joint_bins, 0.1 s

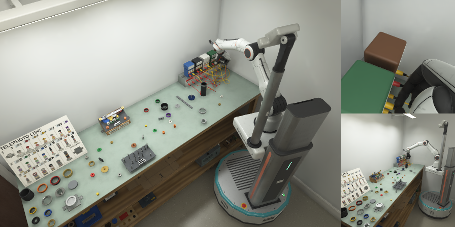R joints -9 42 74 -48 58 90, 820 52 927, 21 25 -94, 32 -93 -18, 0, tips 20 56 155, 26 75 157, 9 62 96, -14 59 86, -30 57 78. Torso joints 515. Base. Camera -786 791 2110, 69 -11 -72, -23 -97 -7

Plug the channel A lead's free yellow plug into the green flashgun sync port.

128 129 127 128 128 127 0 129 129 128 129 127 128 128 129 127 128 128 128 128 128 128 128 128 128 128
